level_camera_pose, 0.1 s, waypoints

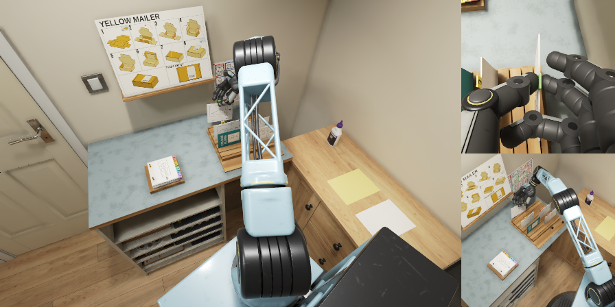R -50 713 974, -66 74 -14, -22 0 98, 0, tips 0 -9 175, 30 19 178, 0 10 175, -30 -25 119. Camera 906, 0 76 65, 100 0 0
R487678493434574486478500598000t500500500i500500500m500500500r500500500

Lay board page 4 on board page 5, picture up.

R488677494429570490494508600000t500514494m500480489
